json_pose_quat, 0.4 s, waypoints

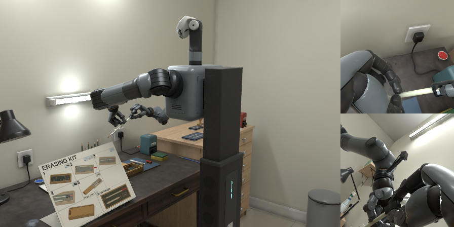R 610 -110 289, 14 89 -43, 6 43 90, 0, tips 17 37 124, 25 58 125, 6 44 75, -13 40 67. L 617 -42 246, -34 -58 -74, -90 -3 43, 0, tips 17 -37 108, 24 -51 110, 6 -44 67, -13 -41 60. Base. Camera -901 1301 696, 64 -75 -19, -76 -65 0
{"right": {"position": [0.610, -0.110, 0.289], "rotation": [0.042, 0.061, 0.844, 0.531], "gripper": 0.000, "thumb": [0.017, 0.037, 0.124], "index": [0.025, 0.058, 0.125], "middle": [0.006, 0.044, 0.075], "ring": [-0.013, 0.040, 0.067]}, "left": {"position": [0.617, -0.042, 0.246], "rotation": [0.353, 0.716, -0.599, 0.061], "gripper": 0.000, "thumb": [0.017, -0.037, 0.108], "index": [0.024, -0.051, 0.110], "middle": [0.006, -0.044, 0.067], "ring": [-0.013, -0.041, 0.060]}, "base": [0.000, 0.000, 0.000]}

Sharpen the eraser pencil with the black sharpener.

{"right": {"position": [0.610, -0.109, 0.288], "thumb": [0.019, 0.053, 0.118], "index": [0.023, 0.044, 0.119], "middle": [0.006, 0.044, 0.071], "ring": [-0.013, 0.040, 0.063]}, "left": {"rotation": [0.353, 0.715, -0.600, 0.061], "thumb": [0.019, -0.041, 0.107], "index": [0.024, -0.045, 0.105], "middle": [0.006, -0.044, 0.069], "ring": [-0.013, -0.041, 0.061]}}
